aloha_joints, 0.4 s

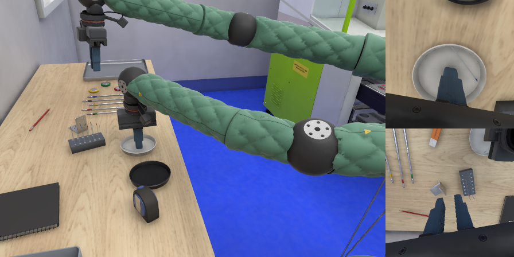R joints 96 37 -77 51 83 -101 -3, 1027 -466 237, 8 2 -100, -29 96 0, 18. L joints 83 -20 -74 33 70 -94 -36, 918 -343 16, 0 0 -100, 100 4 0, 0. Torso joints 567. Camera 936 464 541, -20 -84 -51, -98 22 2
[1.441, -0.341, -1.289, 0.580, 1.225, -1.634, -0.637, 0.00, 1.680, 0.651, -1.344, 0.896, 1.450, -1.756, -0.057, 0.16, 0.567]

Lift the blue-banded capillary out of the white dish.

[1.453, -0.341, -1.275, 0.580, 1.222, -1.650, -0.554, 0.13, 1.680, 0.652, -1.344, 0.897, 1.450, -1.756, -0.057, 0.16, 0.567]
